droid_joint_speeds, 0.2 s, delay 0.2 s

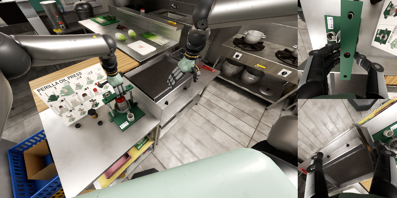R joints -41 138 42 108 -69 29 56, 515 -303 331, 0 0 -100, 0 100 0, 126, tips 0 -75 145, 23 74 147, 0 74 147, -23 74 147. L joints 107 6 -121 69 -69 26 2, 623 58 225, -1 1 -100, 88 48 0, 30, tips 0 24 144, 23 -24 146, 0 -24 146, -23 -24 146. Torso joints 856. Base. Camera 133 -20 727, 61 -15 -78, -24 -97 0

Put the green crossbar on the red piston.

[0.00, 0.00, 0.00, 0.00, 0.00, 0.00, 0.00, 0.00, 0.000, 0.000, 0.000, 0.000, 0.000, 0.000, 0.000, 0.000, 0.000, 0.000, 0.000, 0.000, -0.08, -0.01, -0.02, -0.04, 0.05, -0.05, -0.01, 0.88, 0.000, 0.000, 0.000, 0.000, 0.000, 0.000, 0.000, 0.000, 0.000, 0.000, 0.000, 0.000, 0.000, 0.000, 0.000, 0.00]
